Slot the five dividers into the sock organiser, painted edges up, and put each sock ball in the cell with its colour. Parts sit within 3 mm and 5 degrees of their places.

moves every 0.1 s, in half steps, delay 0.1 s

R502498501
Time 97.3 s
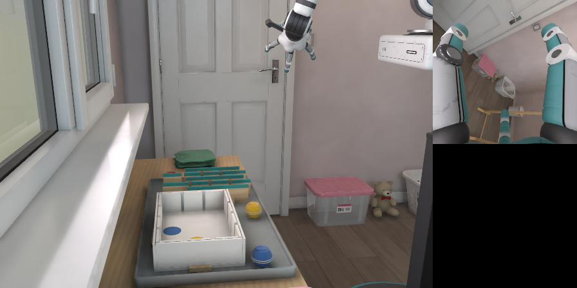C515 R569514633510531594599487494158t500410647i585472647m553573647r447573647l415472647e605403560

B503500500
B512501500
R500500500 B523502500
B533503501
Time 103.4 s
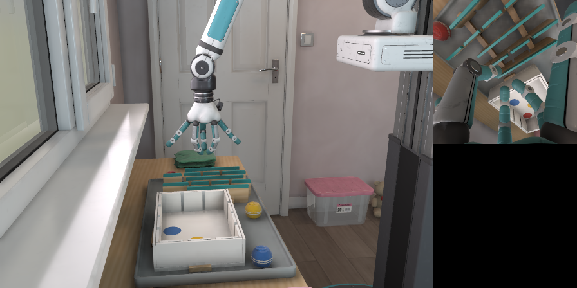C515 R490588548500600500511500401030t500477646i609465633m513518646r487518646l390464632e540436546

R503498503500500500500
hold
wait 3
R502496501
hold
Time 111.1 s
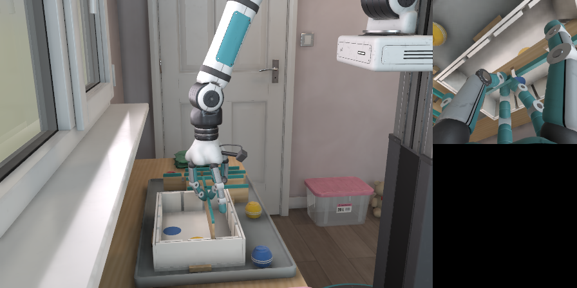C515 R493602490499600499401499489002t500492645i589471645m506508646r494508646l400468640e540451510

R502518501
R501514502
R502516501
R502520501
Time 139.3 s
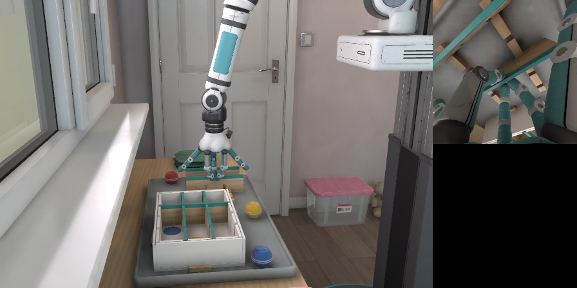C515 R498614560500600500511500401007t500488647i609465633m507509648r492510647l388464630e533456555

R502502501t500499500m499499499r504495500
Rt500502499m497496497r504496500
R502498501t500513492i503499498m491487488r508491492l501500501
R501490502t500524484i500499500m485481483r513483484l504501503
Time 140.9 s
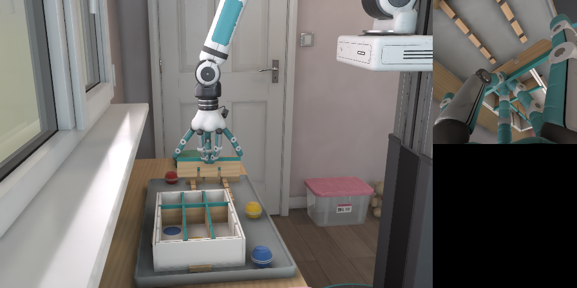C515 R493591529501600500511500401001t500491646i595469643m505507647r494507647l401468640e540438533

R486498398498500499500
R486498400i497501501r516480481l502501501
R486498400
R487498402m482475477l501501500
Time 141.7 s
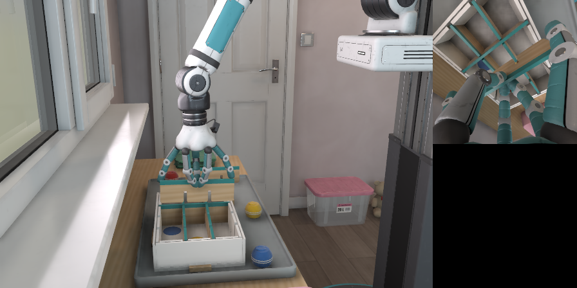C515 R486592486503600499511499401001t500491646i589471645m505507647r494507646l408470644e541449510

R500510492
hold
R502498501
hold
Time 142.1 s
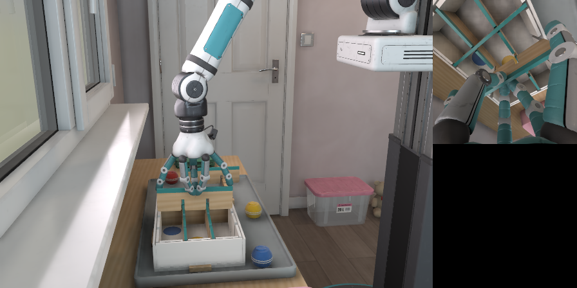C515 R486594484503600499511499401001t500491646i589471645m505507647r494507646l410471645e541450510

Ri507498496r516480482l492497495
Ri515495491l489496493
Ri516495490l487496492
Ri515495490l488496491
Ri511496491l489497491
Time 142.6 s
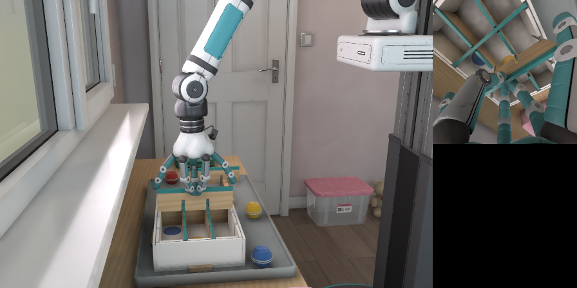C515 R486594484503600499511499401001t500491646i603467637m505507647r494507647l399467638e541450510

Rl491497492
hold
hold
hold
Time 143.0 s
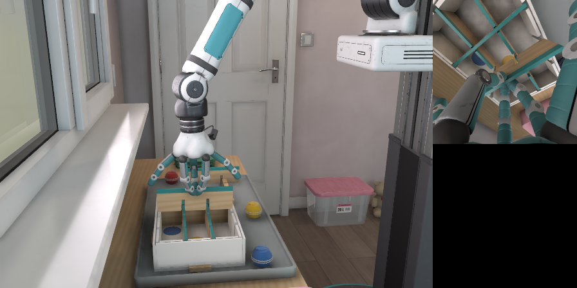C515 R486594484503600499511499401001t500491646i611464629m505507647r494507647l390464630e541450510

hold
R503502503
R503506503499498498500
R502510501
R501512502
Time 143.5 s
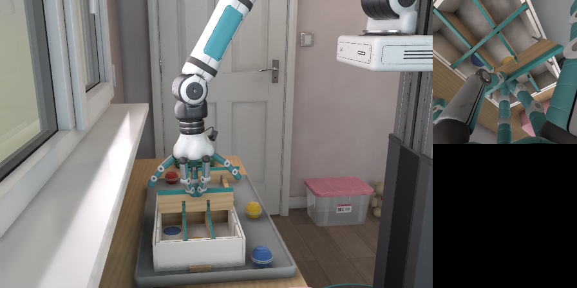C515 R486596484504600499511498401001t500491646i611464629m505507647r494507647l390464630e540452510

R502512501
R502512501
R502516501
R501518502
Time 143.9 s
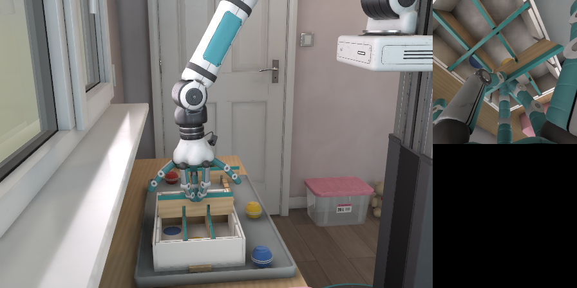C515 R486600484504600499511498401001t500491646i611464629m505507647r494507647l390464630e540455509

R501522502
R503522503
R503520503
R502516501
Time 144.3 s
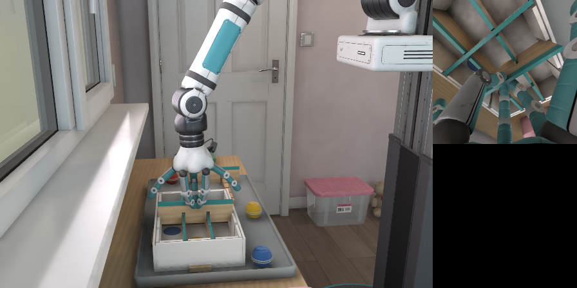C515 R486604484504600499511498401001t500491646i611464629m505507647r494507647l390464630e539459509

R502518501
R502522501
R502524501
R502522501
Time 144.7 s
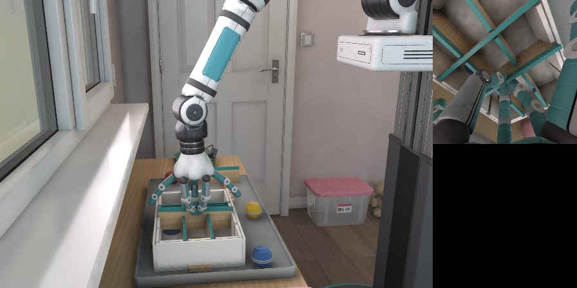C515 R486609484504600499511498401001t500491646i611464629m505507647r494507647l390464630e538463508

R501518502
R503514503
R503508503
hold
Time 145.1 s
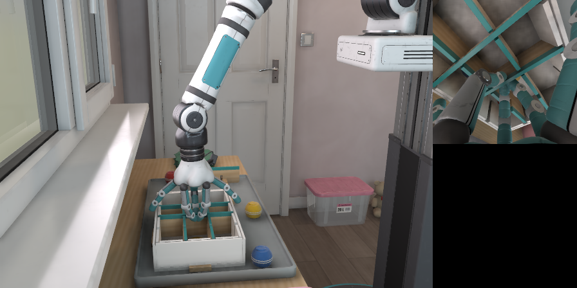C515 R486612484504600499511498401001t500491646i611464629m505507647r494507647l390464630e538466508

hold
R502498501t500522485m486480484r513484487
Rt500508495m496493495r504494496
Rt500499500m501500500r499500500
Rm502500500r498500500
R502498501m502500500r498500500
R501496502t500500499m501500499r499500499
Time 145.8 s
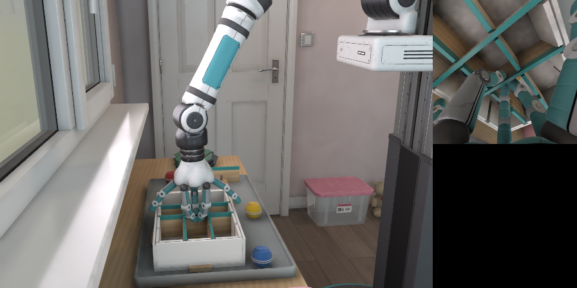C515 R486612484504600499511498401006t500489647i611464629m507509648r492509647l390464630e538466508

R501492502t500498499m502502499r498502499
R501488502t500493500m505507499r497506499l499500500
R502478501t500488500i501500500m507510498r495509499
R502466506t500488500i500500501m507510499r494510500
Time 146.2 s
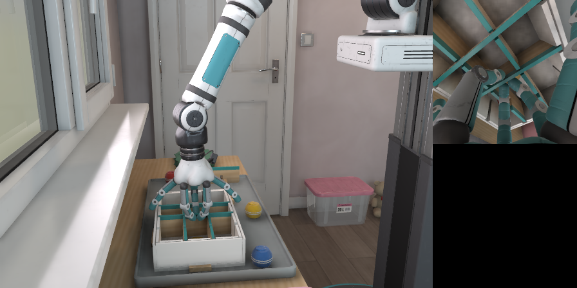C515 R486610484504600499511498401018t500483646i612464629m510513646r489513646l388464629e538464508

R504450522t500493500i500500501m504506500r496507500l499500500
R505438544i501500500
R509456572
R511482596
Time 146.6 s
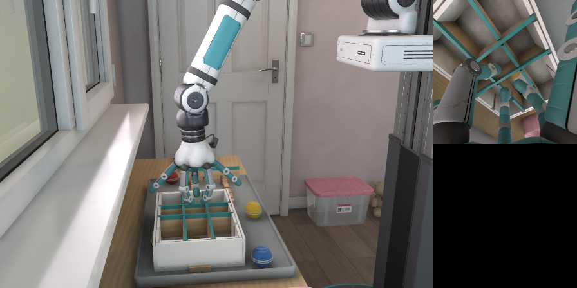C515 R487600493503600499511498401032t500476646i613463629m515519646r485520646l387464629e539452514

R511496607
R511498607501500502500
R513500606
R511498607
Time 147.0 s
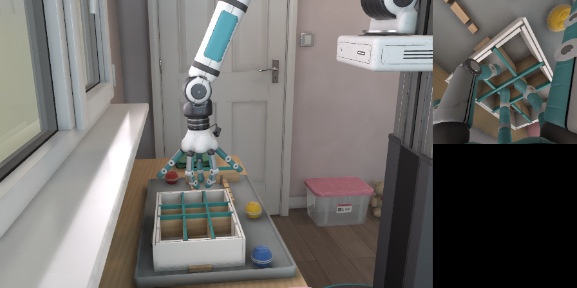C515 R489599516503600498511498401033t500475646i612464630m515519646r485520646l387464629e536448527

R511498607502500501500
R511498607
R511498605
R513498606501502502500
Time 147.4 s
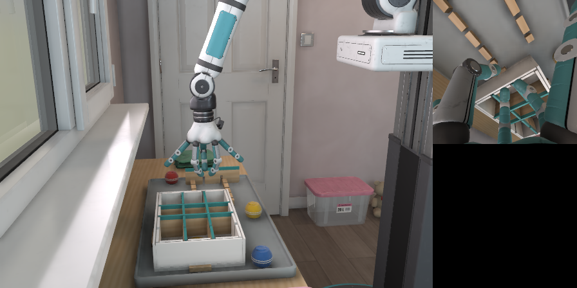C515 R491599540502600499511499401033t500475646i612464630m515519646r485520646l387464629e536445541

R511498607
R511498607
R511498605502500501500
R513500604
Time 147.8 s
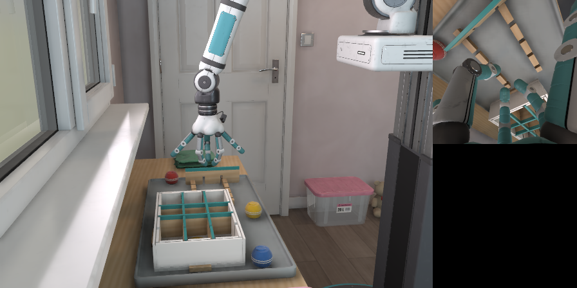C515 R493599563501600499511499401033t500476646i612464630m515519646r485520646l387464629e537445556

R511508598
R510518586501500502500
R506524556
R505524526
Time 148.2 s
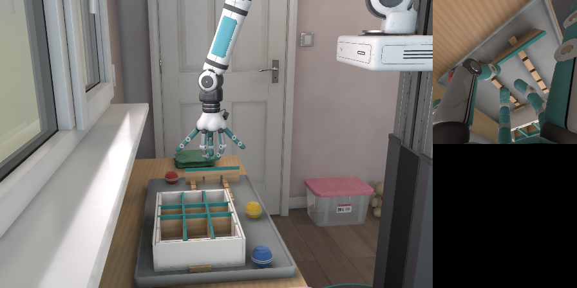C515 R495603581500600499511499401033t500476646i612464630m515519646r485520646l387464629e538449568

R502514508
hold
hold
hold
hold
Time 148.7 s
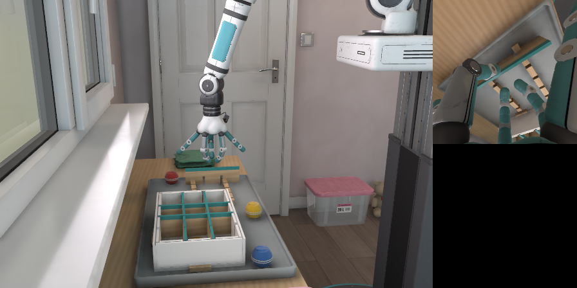C515 R495605582500600500511500401033t500476646i612464630m515519646r485520646l387464629e538451569

R502514499t500503500m498498500r502498500
R501528498t500504500m497497500r502497500
R501532498t500504500m497496500
R500528500t500504500m497496500r502497500
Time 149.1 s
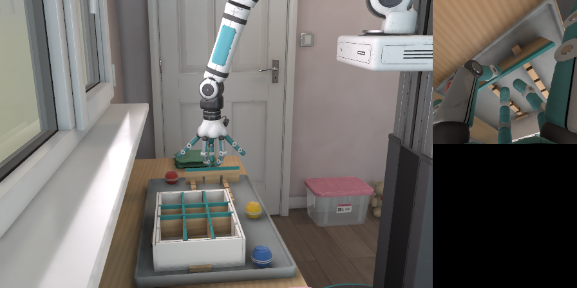C515 R495610582500600500511500401026t500479646i612464630m512517647r487518646l387464629e537455569

R502520499t500504500m497496500r502497500
R502512499t500504500m497496500r503497500
R502506499t500504500m497496500r503497500
Rt500504500m497496500r503497500
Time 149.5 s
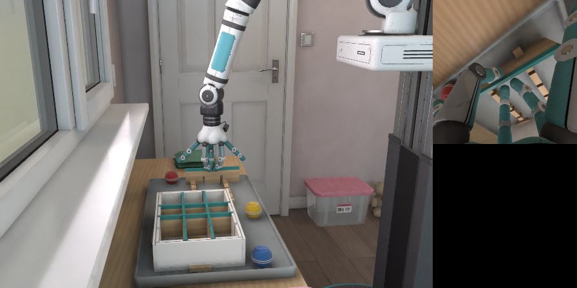C515 R495614582500600500511500401017t500484646i612464630m509513647r490515646l387464629e536458569

R502500501t500504500m497496500r502496500
R502500501t500504500m497496500r502496500
Rt500505500m497495499r503496500
R500500500t500505500m496495500r503496500
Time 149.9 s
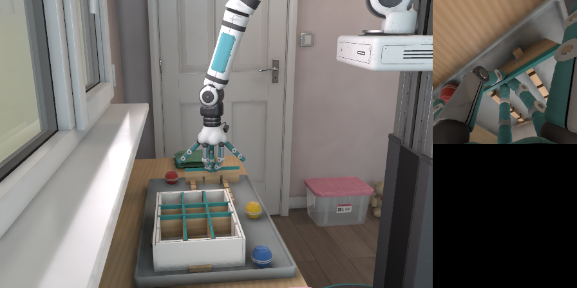C515 R495614582500600500511500401008t500488647i612464630m506509647r492511647l387464629e536458569

R500502500t500499500m497496501r503496500
R502502499t500499500m499499499r504495500
R502498499r505494501
R502490499t500502499m497497498r506494501
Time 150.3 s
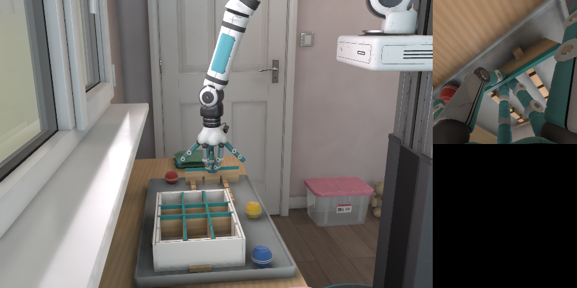C515 R495614582500600500511500401006t500487647i612464630m507508648r493508649l387464629e536459569

R502478501t500513493i499500501m490488493r508491492l502500501
R502464501t500524484i496501503m484480485r514483481l504501504
R501438498t500530476i493502506m480475477r518478473l506502505
R500418492t500529477r517479476l506502505
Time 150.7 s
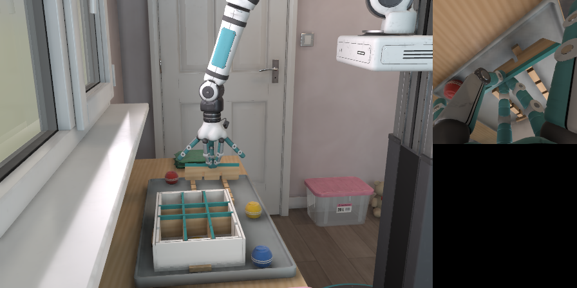C515 R495606581500600500511500401001t500490646i609465633m505506648r494506647l391464632e538452569

R500414467i494502505m480474479r517479479l506502505
R497426441t500527479i494502505m480473479l506502505
R495454417i494502505l506502504
R495480402499500498500i494502504m480472476l506502504
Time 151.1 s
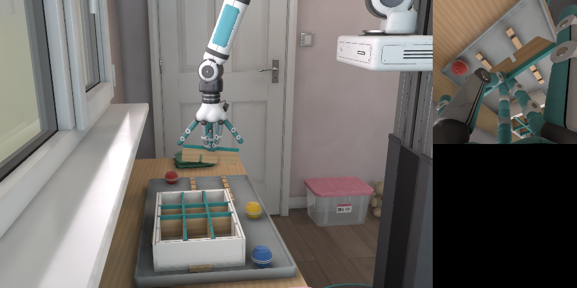C515 R494591570500600500511500401001t500491645i602467638m504506650r494506647l398467638e541438560

R495494396i498501502r517479480l505502503
R495498396i499500501m480471474l506502504
R495498396i498501501l506502504
R495498396498500499500t500527480i499500501
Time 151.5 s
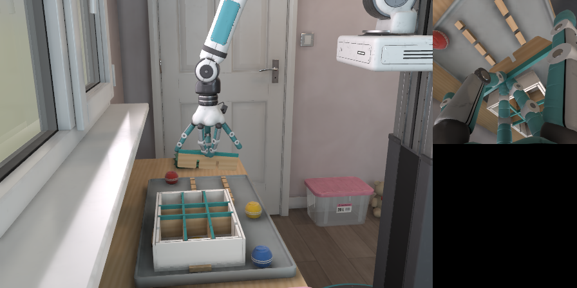C515 R493591546500600500511500401001t500491645i599468640m504506650r494506647l404469642e539437545

R495498396i500500499r517479481
R496498398
R494498398
R493498396m480470473l499500499
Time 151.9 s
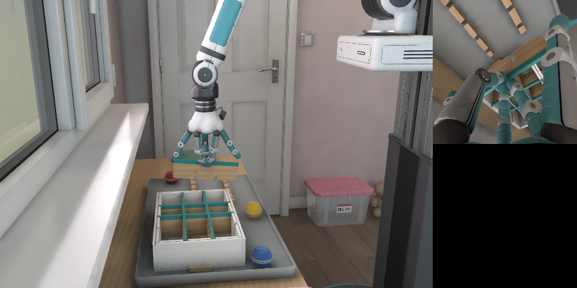C515 R491591523501600500511500401001t500491646i595469643m504506650r494506647l407470644e540439531

R495498396498500499500
R496498398
R494498398m479469472r517480481l502500501
R494498398
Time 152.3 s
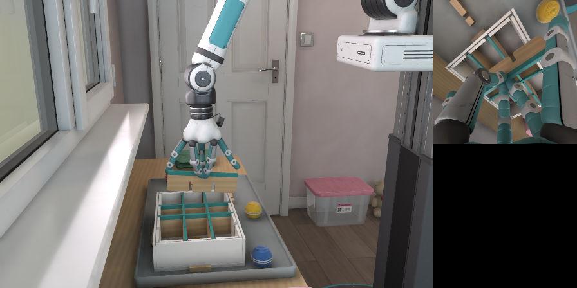C515 R490591500502600499511499401001t500491646i595469643m504506650r494506647l406470643e541442518

R496498398499500498500
R496498398
R495500402
R496506414t499526480m479469471r516481482
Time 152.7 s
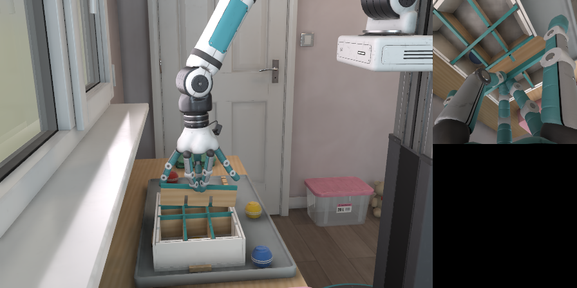C515 R488591477503600500511499401001t500491646i595469643m504506650r494506647l409470644e543448506

R497512443
R499516471
R499510490t499526481m479468470
R502502499498500501500
